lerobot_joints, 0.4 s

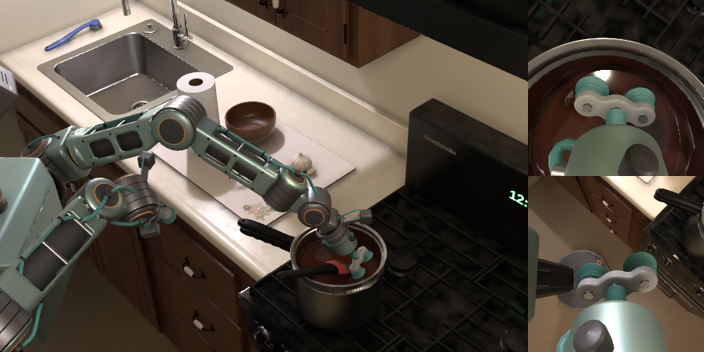R joints 145 35 73 118 30 -43 105, 385 -14 440, -3 62 -78, 98 18 11, 40. L joints 117 -4 17 63 14 -20 155, 784 130 175, 54 -6 -84, -35 -92 -16, 40. Torso joints 776. Camera 759 -1122 1443, -11 77 -63, 99 9 -7
{"right_j1.pos": 145.5, "right_j2.pos": 35.2, "right_j3.pos": 72.7, "right_j4.pos": 117.9, "right_j5.pos": 29.7, "right_j6.pos": -42.9, "right_j7.pos": 105.4, "right_grip.pos": 100, "left_j1.pos": 117.3, "left_j2.pos": -3.6, "left_j3.pos": 16.6, "left_j4.pos": 63.3, "left_j5.pos": 14.1, "left_j6.pos": -20.0, "left_j7.pos": 154.6, "left_grip.pos": 100, "t1.pos": 776.5}

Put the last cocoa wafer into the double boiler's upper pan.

{"right_j1.pos": 145.4, "right_j2.pos": 35.0, "right_j3.pos": 72.7, "right_j4.pos": 117.7, "right_j5.pos": 29.6, "right_j6.pos": -42.9, "right_j7.pos": 105.4, "right_grip.pos": 100, "left_j1.pos": 126.8, "left_j2.pos": -0.5, "left_j3.pos": 16.0, "left_j4.pos": 69.4, "left_j5.pos": 14.2, "left_j6.pos": -24.7, "left_j7.pos": 151.3, "left_grip.pos": 100, "t1.pos": 776.2}
